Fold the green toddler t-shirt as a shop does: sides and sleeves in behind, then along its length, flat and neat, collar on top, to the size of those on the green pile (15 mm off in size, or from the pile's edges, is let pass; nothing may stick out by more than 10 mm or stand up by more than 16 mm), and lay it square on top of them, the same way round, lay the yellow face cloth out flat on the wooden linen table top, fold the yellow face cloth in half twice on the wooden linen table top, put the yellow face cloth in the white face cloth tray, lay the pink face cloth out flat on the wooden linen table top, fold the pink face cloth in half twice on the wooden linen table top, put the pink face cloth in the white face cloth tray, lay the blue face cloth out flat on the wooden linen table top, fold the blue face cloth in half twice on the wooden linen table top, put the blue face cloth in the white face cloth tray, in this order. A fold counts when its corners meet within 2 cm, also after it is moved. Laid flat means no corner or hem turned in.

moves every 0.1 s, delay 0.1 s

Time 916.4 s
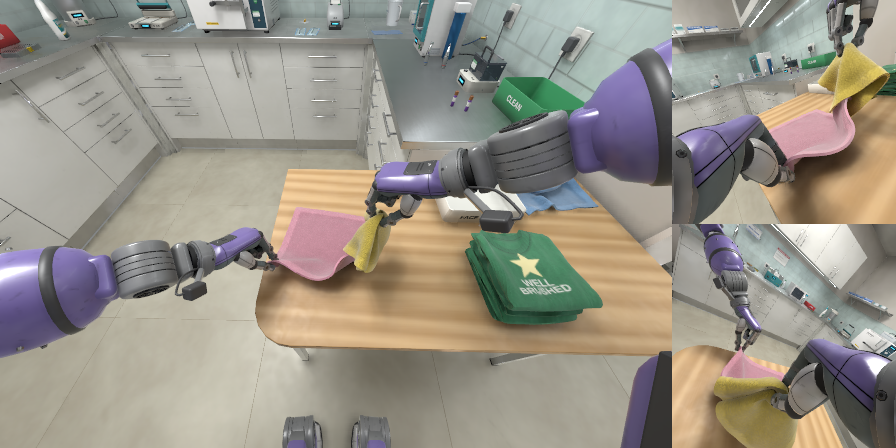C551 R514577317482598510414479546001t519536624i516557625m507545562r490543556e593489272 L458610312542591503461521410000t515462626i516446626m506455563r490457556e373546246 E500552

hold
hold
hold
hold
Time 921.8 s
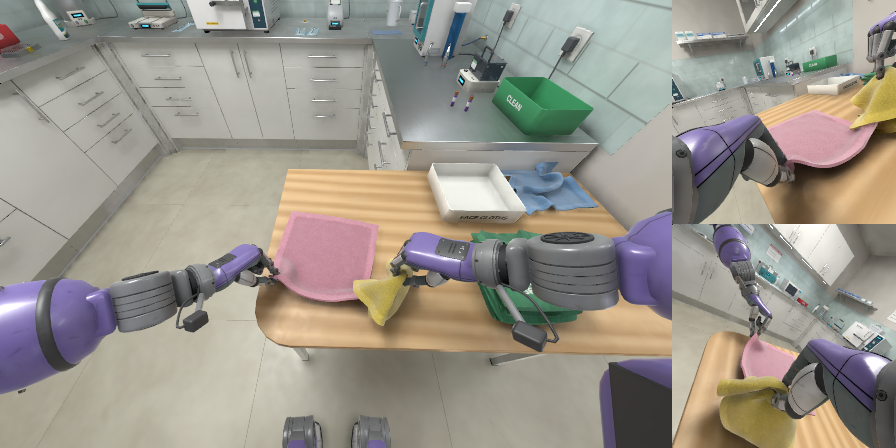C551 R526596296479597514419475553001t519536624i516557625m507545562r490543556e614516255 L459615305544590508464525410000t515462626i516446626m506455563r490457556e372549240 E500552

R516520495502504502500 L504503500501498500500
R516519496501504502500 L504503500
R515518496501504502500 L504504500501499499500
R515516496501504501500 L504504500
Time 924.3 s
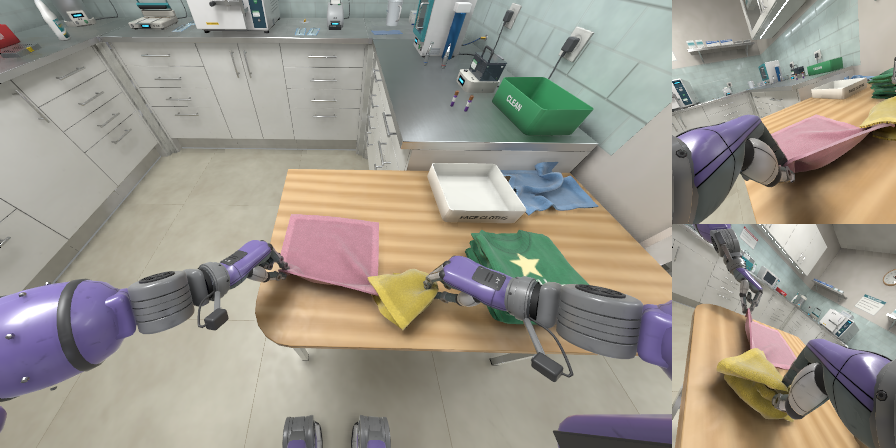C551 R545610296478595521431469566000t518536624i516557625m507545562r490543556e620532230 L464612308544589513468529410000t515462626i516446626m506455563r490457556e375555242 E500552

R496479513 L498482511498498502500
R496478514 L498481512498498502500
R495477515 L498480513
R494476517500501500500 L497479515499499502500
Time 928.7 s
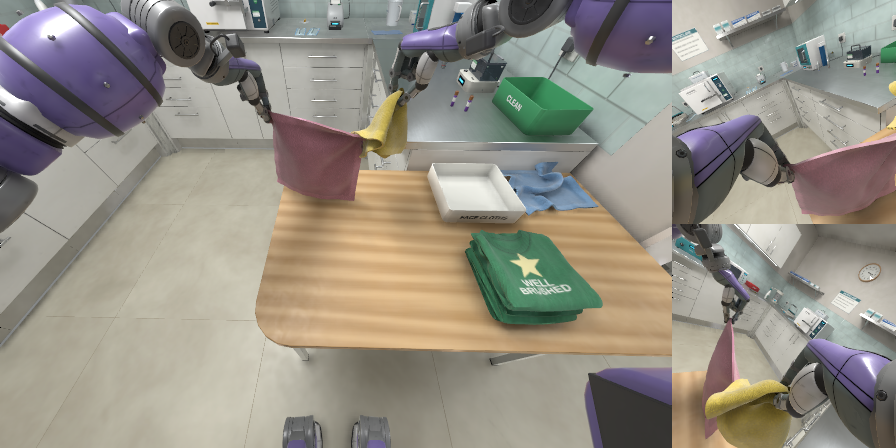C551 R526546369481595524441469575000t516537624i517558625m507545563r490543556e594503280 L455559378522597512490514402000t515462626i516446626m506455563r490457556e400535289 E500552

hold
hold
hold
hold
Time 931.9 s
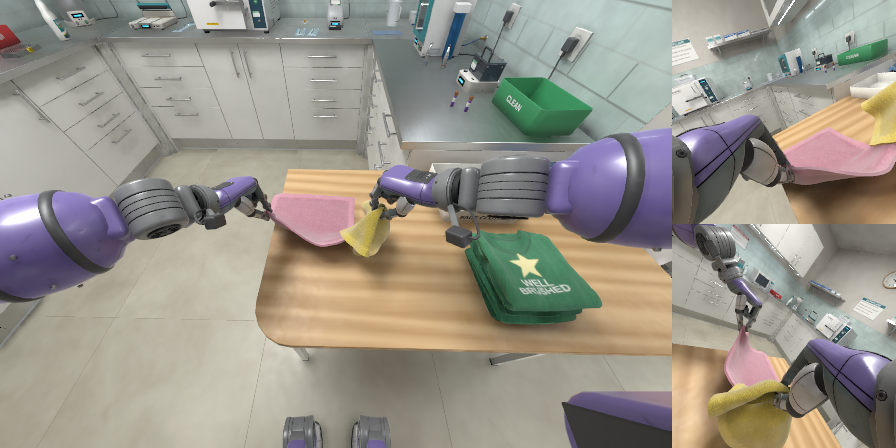C551 R517585326478595522432469566000t516537624i517558625m507545562r490543556e608522269 L454596335533593517479525405000t515462626i516446626m506455563r490457556e377548256 E500552

R509520482e508509488 L505515482500502498500
R512521482e508510486 L506514482500502498500
R514520483e509505485 L506514483501503498500
R516521483e508504485 L506514483501503498500
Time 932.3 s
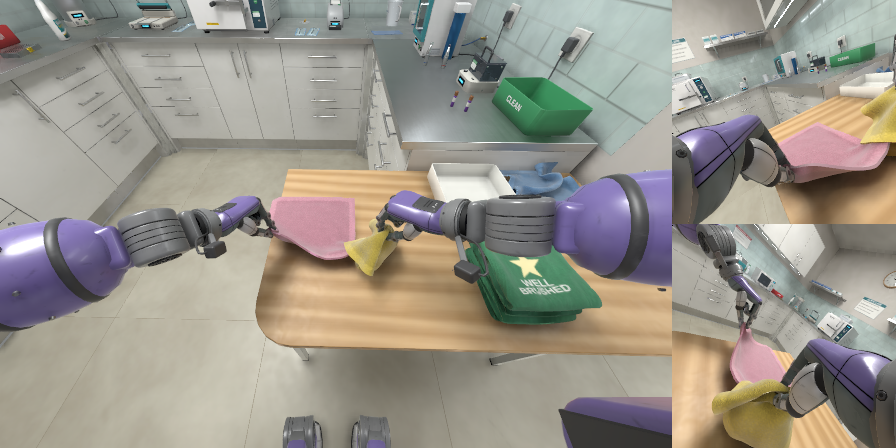C551 R521594319478595522432469566000t516537624i517558625m507545563r490543556e611525264 L457602327536592516477526406000t515462626i516446626m506455563r490457556e375549251 E500552

R516519483e508506483 L506514483500502498500
R516519483e508505483 L506513484500502498500
R516518483e508505482 L506512484500502498500
R515517484e507506482 L506512484501503498500
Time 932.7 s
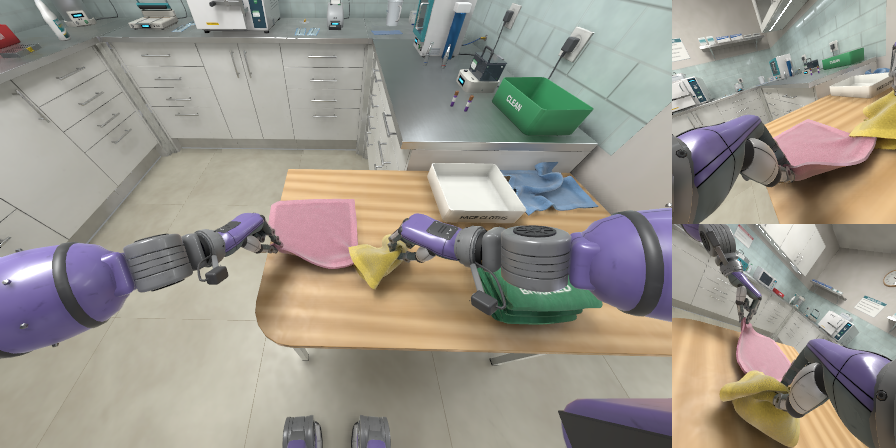C551 R528601312478595522432469566000t516537624i517558625m507545562r490543556e614528257 L459607320539591516475527407000t515462626i516446626m506455563r490457556e375552248 E500552

R515516483499501499500e506505483 L507512484501503498500
R515515484499502499500e505502485 L507511484501503498500
R516515484499502499500e505503483 L508512485500503498500
R516513484499502499500e505502482 L507510486501503499500
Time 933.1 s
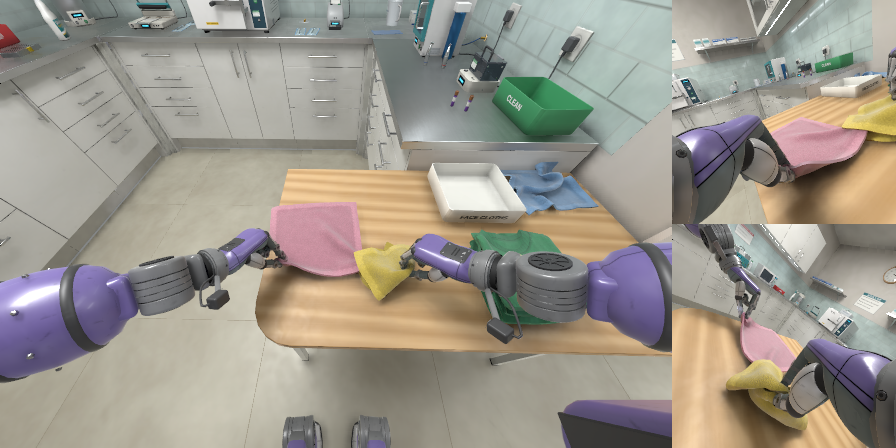C551 R535608304479595521433470568000t516537624i517558625m507545562r490543556e617530248 L462613313542589515471529409000t515462626i516446626m506455563r490457556e375555244 E500552

R516513484499502499500e505501482 L507510486501503499500
R514511486499502499500 L507508487501503498500
R514510487498502499500 L507508488500503498500
R513510488498502498500 L506508489500502499500
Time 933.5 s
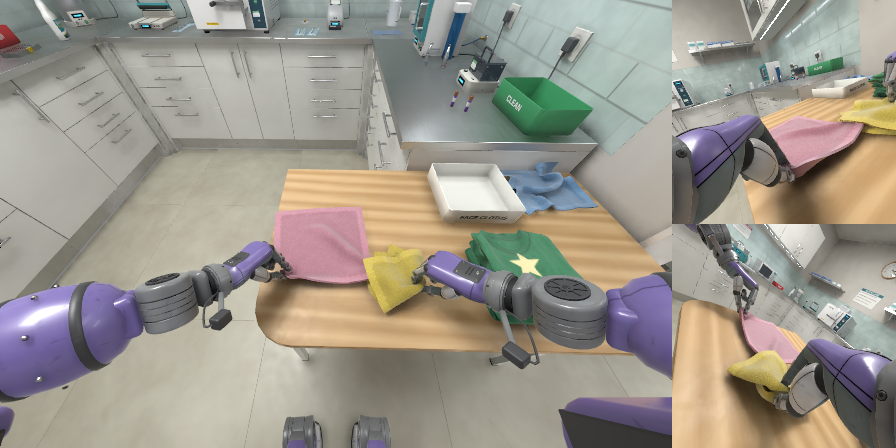C551 R541613298481596520435472570000t516537624i517557625m507545562r490543556e619531241 L465616308545588514468531410000t515462626i516446626m506455563r490457556e376558241 E500552

R513508488498502498500e502501487 L506506490500502499500
R512507489499502498500e502500486 L506505490500502498500
R512506491499502499500 L506504492499502498500
R511506491498502499500 L505505492499502499500
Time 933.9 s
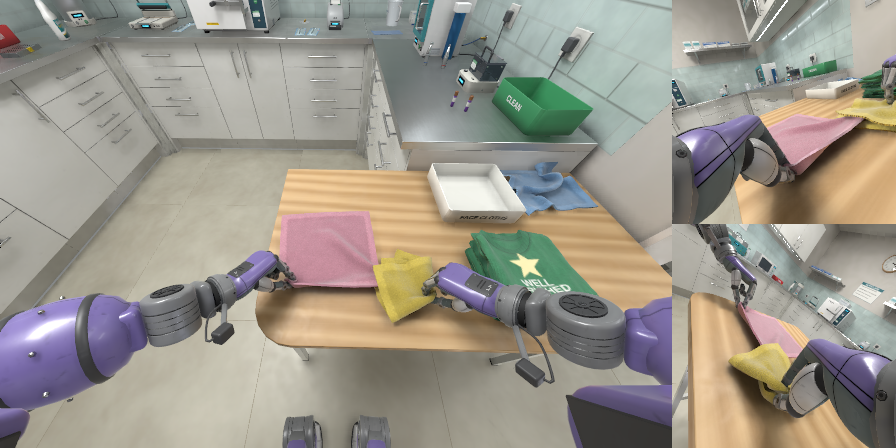C551 R546616294483597519436475572000t516536624i517557625m507545562r490543556e620531236 L467618304547587513466531411000t515462626i516446626m506455563r490457556e376559240 E500552

R510505492498502499500 L505504493500502499500
R508503493498502499500e500508480 L504503494
R505502496499501499500 L502502497
hold
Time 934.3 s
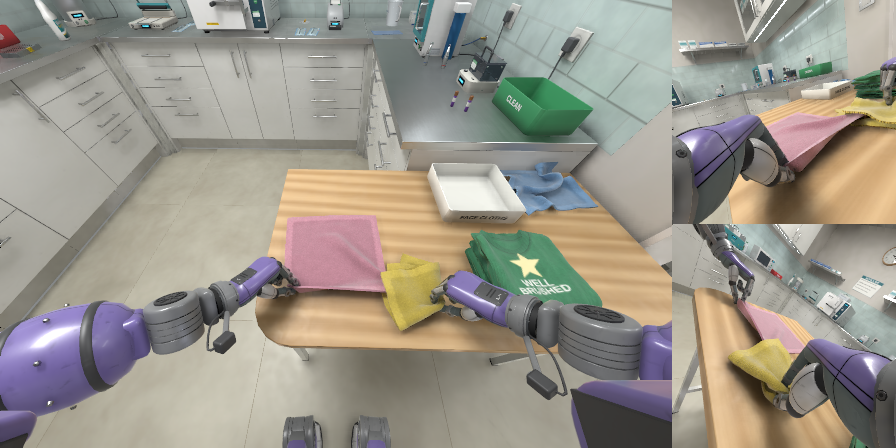C551 R550617291485597517438477575000t516536624i517557625m507545562r490543556e620533228 L469620301548587512465531412000t515462626i516446626m506455563r490457556e377561239 E500552

L500500500
hold
hold
L500500495499501500500
R500501499 L499500491
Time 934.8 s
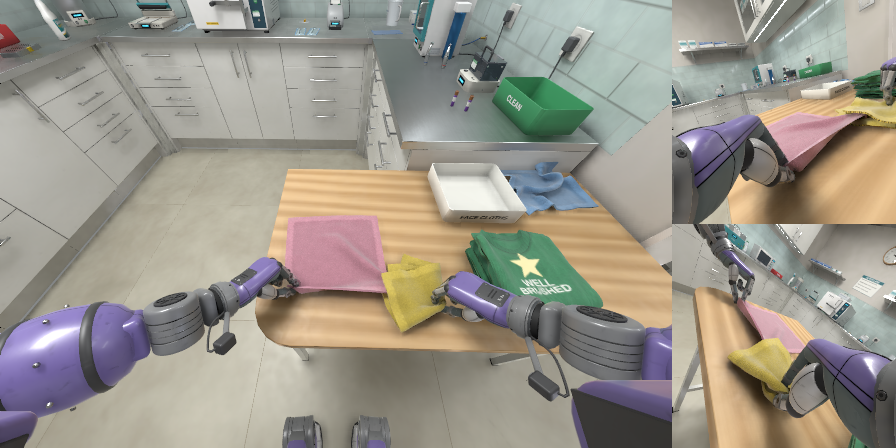C551 R550617290485597517437477575000t516536624i517557625m507545562r490543556e620533227 L469620301548587512465531412000t515462626i516446626m506455563r490457556e377561239 E500552

R501501499 L498500489
R501501499t501518493i502483493 L498500489
R502500498t501515495i502485495 L499500491t501481493i503518493m500500502r500501502
R502500498t501514495i502486495 L499500494t500490496i501509497m500501507r500501505
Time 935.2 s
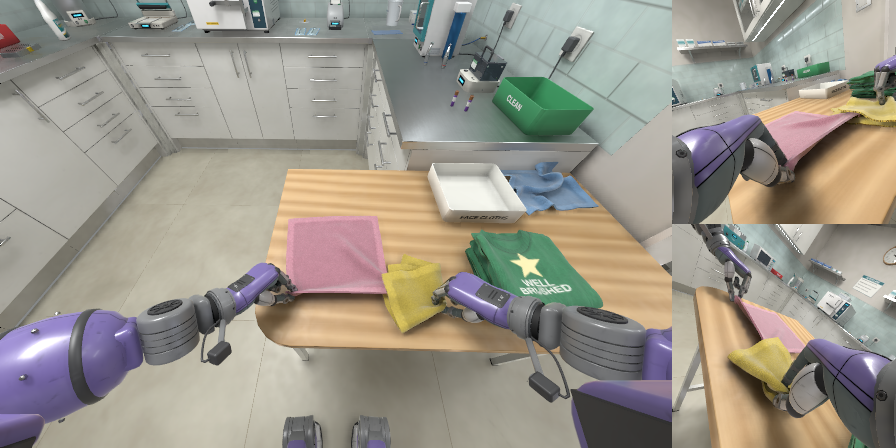C551 R550618290485597517437477575000t516536624i516557625m507545562r490543556e620534226 L469620297548587511464530412000t515462626i516446626m506455563r490457556e376560236 E500552

R503500497t501510497i502490497m500500502r500499502 L498501496t500503498i500496499m500500508r500502509
R502500497t500503499i500498499m500498506r500499505 L498500497t500498498i500500499m500500506r500502508
R502500497t500496500i499506500m500499507r500496507 L498500497t500503499i500495499m500500505r500501505
R502500497t500498500i499503500r500498507 L499500497t500502499m500500502
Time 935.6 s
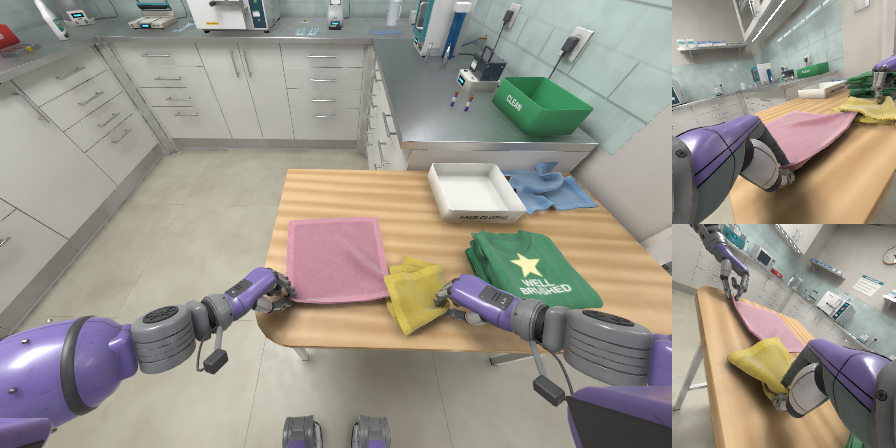C551 R551618289485597517437478575001t515535624i517558625m507544565r490542558e620534224 L468620295548587511464531412000t515463624i516444626m506456571r490459564e375559235 E500552

R503500497t500492500i499508500m500500503r500499506 L499501497t500508500i499490499m500500502r500500501
R503500497t500496500i499504500m500500502 L498501496t500503500i499496500
R502500497t500492500i499509500m499500502 L498501496t500507501i499493501m500501501
R502499497t500498500i500502500m499500502 L498499496i499496501
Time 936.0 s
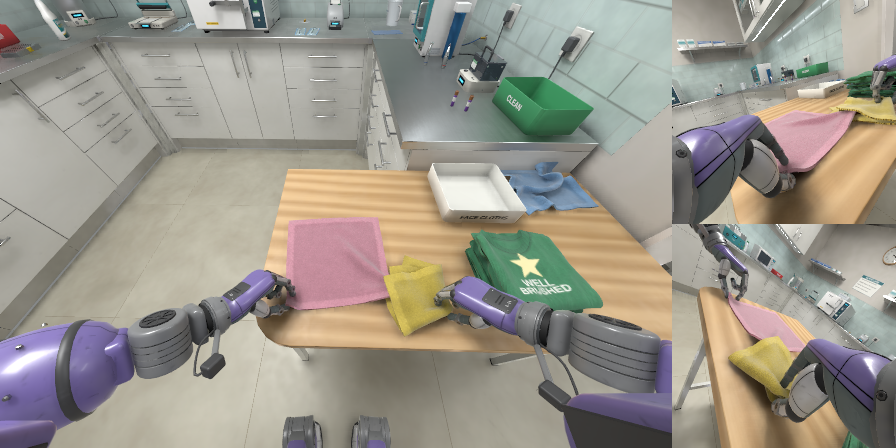C551 R552618288485597517437478575011t515528625i515565625m507544571r490540566e620534221 L468620294548587511464530412007t515469624i516437625m506456574r490460566e375558234 E500552

R503494498499500499500t500496500i500503500m500500502 L496495495498502501500t500506500i500495500
R503489499498500498500t500498500m500500502 L493491493497504503500t500503500i500499500
R502486499497500497500t500498500i500502500m500500502 L491488493496504504500t500503500i500497500
R502486498497500497500t500498500 L491487493496504503500
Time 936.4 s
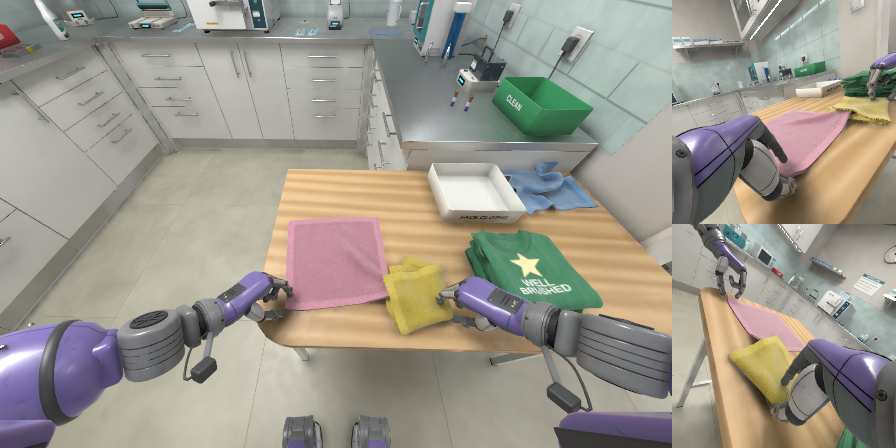C551 R553615287487598516437479575017t515524624i515570626m506544573r490540566e620532220 L466618292547588508461528412015t515474624i515433625m506457575r490460566e373554234 E500552

R502485498497500497500 L491487493496505503500t500502500i500497500
R501485499497500497500i500501500 L492487494497505504500t500502500
R499483506t500499500e499501497 L496484502498505505500t500502500i500498500
R496482513499499499500e500504504 L499481511500506506500t500502500
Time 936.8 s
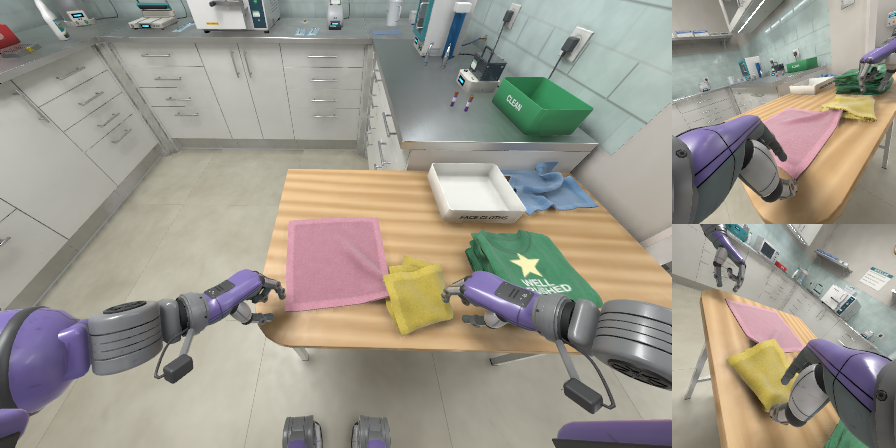C551 R554609286491599511436486576020t515523624i515571626m506544574r490540566e620531215 L462612289542591500454521414018t515476624i515430626m506457574r490460566e370543236 E500552

R495481518499499500500e501505509 L501479517502506507500i500498500
R494480519499500500500e501504513 L502478518502506508500t501502500
R495480518499501499500e501502515 L503478517502506507500i500498500
R495480518499500499500t500499500e501500517 L502478516502507507500t500502500
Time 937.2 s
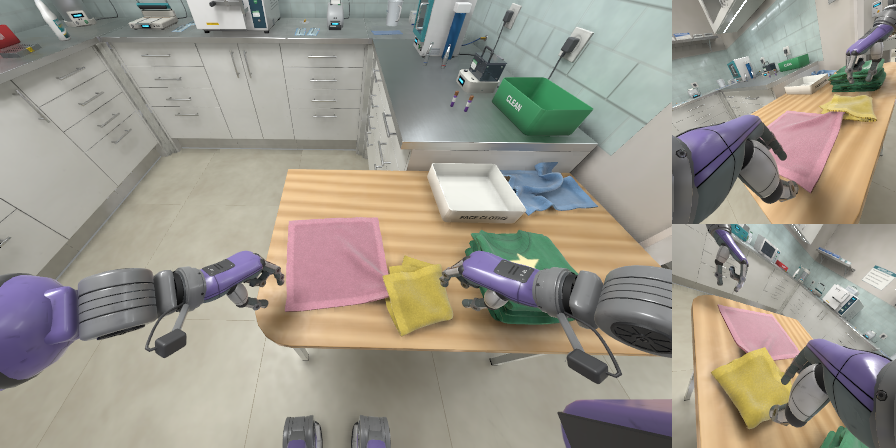C551 R552602292492599510436487576020t515522624i515572626m506544574r490540566e620532218 L462605294533594499446518418021t515478624i515428626m506457574r490460566e370542240 E500552

R495480518499500499500e501499518 L502479516502506507500t500502500i500498500
R496481518499500499500 L502480516502506507500
R497488511 L501487511501504505500
R499495504
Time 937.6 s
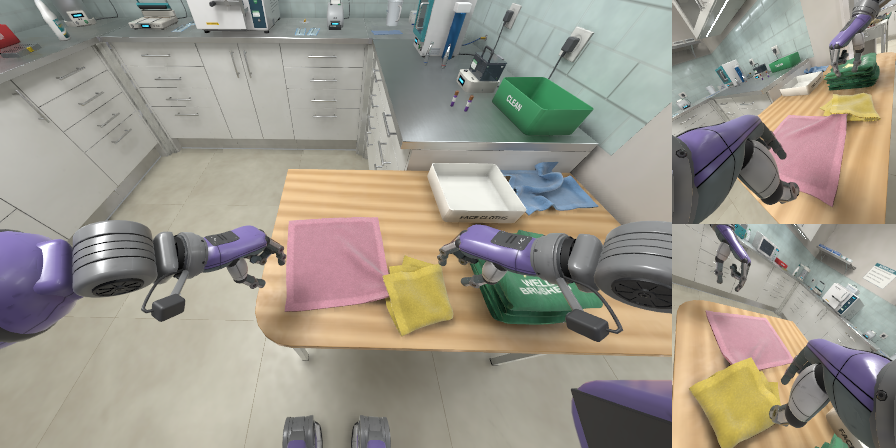C551 R550594299493599508436489576021t515522624i515572626m506544574r490540566e620531226 L462596301524597499437514423024t515480624i515426626m506457574r490460566e371541246 E500552

hold
hold
L500500500
hold
